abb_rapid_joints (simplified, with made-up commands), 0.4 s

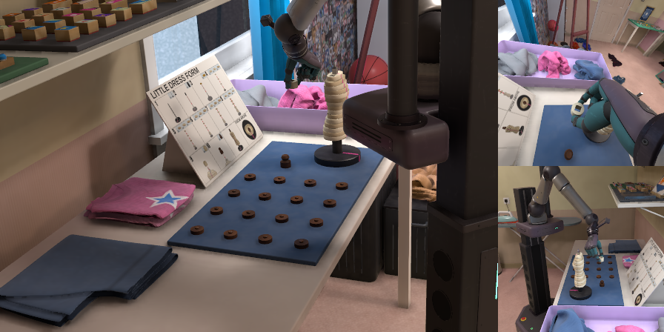R joints 3 48 21 95 91 -45 -24, 657 36 234, 38 15 -91, 38 -93 0, 14, tips 15 25 124, 15 64 126, 6 44 68, -10 41 61, -21 40 55. Torso joints 793. Base. Camera -1131 863 783, 87 -33 -37, -38 -92 -7
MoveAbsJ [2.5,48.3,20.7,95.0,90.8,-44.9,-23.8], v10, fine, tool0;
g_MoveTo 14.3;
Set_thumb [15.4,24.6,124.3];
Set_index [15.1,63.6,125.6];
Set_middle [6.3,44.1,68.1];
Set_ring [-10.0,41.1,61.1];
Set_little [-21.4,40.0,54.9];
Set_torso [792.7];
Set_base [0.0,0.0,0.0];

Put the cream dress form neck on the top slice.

MoveAbsJ [17.2,28.8,22.9,110.3,91.0,-27.7,-40.0], v300, fine, tool0;
g_MoveTo 0.0;
Set_thumb [15.0,30.0,123.4];
Set_index [15.5,58.7,124.6];
Set_middle [6.2,44.0,67.9];
Set_ring [-10.2,40.9,61.1];
Set_little [-21.0,39.9,54.9];
